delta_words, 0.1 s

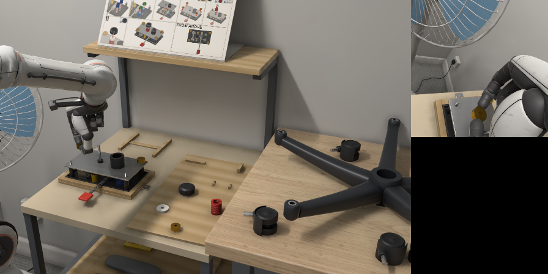R -356 671 1295, -2 100 2, -47 -3 88, 10, tips 25 43 154, 25 86 157, 9 64 89, -15 60 80, -31 59 72. Base. Camera 785, 0 44 90, 100 -1 0

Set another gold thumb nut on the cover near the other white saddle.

R left 30 down 22 away 18 tipaway 1 close 10t501504499i501496497m500500500r500500500l501500500 B500500500
